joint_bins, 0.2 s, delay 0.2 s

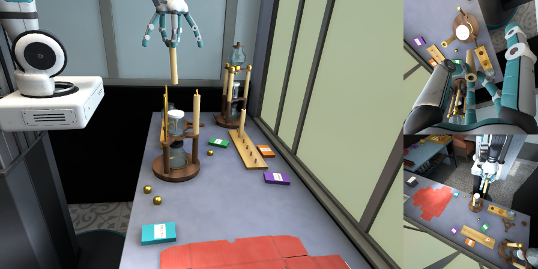R joints -17 -10 116 0 73 -77, 424 110 465, 1 0 -100, -6 100 0, 17, tips 0 -17 146, 93 -30 143, 11 13 147, -9 13 146, -89 -29 145. Torso joints 732. Base. Camera 349 -737 531, 20 88 -43, 98 -20 4

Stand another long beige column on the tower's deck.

127 126 131 128 126 129 4 128 128 128 127 128 128 128 128 128 128 128 128 128 128 128 128 128 128 128
